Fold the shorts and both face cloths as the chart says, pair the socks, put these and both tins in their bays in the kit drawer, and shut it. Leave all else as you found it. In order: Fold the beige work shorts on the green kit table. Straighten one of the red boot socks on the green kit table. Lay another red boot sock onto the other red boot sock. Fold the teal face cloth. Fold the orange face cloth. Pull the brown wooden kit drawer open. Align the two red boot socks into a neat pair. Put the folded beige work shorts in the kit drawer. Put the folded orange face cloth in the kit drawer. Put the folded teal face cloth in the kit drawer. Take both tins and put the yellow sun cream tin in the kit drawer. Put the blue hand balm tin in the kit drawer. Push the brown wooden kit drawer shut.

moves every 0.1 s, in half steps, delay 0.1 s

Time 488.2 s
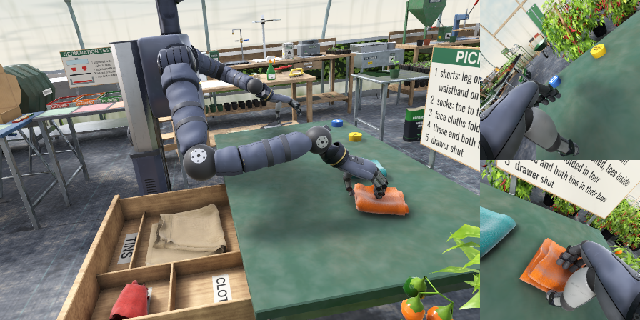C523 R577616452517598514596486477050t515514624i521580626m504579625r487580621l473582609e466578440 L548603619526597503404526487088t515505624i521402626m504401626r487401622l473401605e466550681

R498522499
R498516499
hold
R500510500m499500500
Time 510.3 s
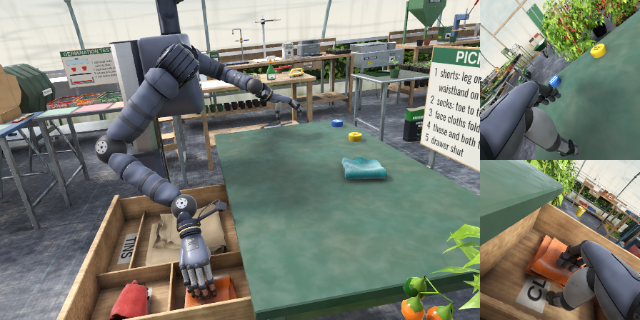C523 R465653410520596480513477404052t515513625i521580625m504580626r488580621l472582609e390578482 L547603619526597503404526487088t515505624i521402626m504401626r487401622l473401605e466550681

hold
Rr500499500
hold
R500494500
R498484499
R499470497502500501500
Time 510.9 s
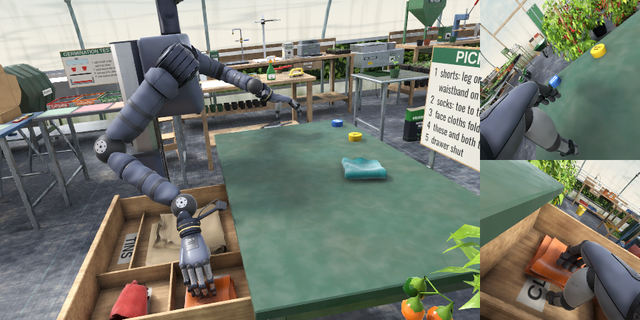C523 R465653411520596481513478403050t515514625i521580625m504579625r488580621l472582609e389578482 L548603619526597503404526487088t515505624i521402626m504401626r487401622l473401605e466550681

R501456498m500500501e480470477
R500446500503498499500m500501501
R501442503504496500500
R503440504504494502500
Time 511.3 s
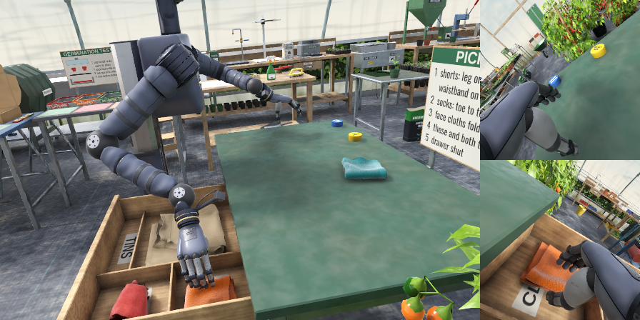C523 R465644411520596482514479403050t515514625i521580625m504579625r488580621l472582609e385572478 L548603619526597503404526487088t515505624i521402626m504401626r487401622l473401605e466550681

R504440506502494501500
R507440508503494499500e480456477
R511440510503494499500e484454474
R511444510502494501500e488468487
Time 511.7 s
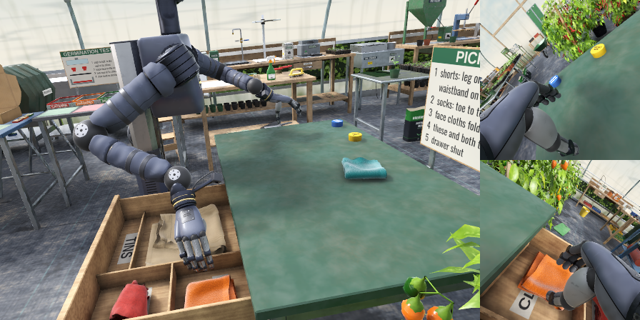C523 R466631412520597485518481403050t515514625i521580625m504579626r488579621l472582609e381562473 L548603619526597503404526487088t515505624i521402626m504401626r487401622l473401605e466550681

R510448512502494501500e490486506
R510456512502494501500e492496512
R509468509e496500509
R504482504500498500500e497500505
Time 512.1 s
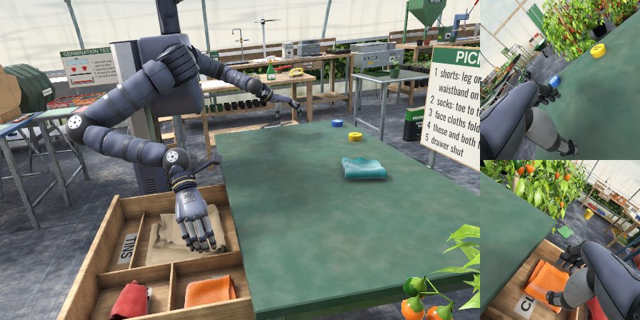C523 R468619415520597487522483404050t515514625i521580625m504579626r488579621l472582609e379558472 L547603619526597503404526487088t515505624i521402626m504401626r487401622l473401605e466549681

Re498500504
R500500500
hold
hold
R509496500500498500500
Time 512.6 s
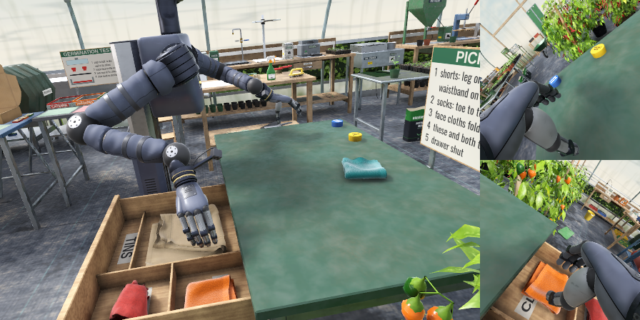C523 R469617415521597487523483404050t515514625i521580625m504579626r488579621l472582609e378558473 L548603619526597503404526487088t515505624i521402626m504401626r487401622l473401605e466549681

R521490499500494500500
R538482501500490500500
R553476502500488500500e522520469
R564474503500484500500e534540477
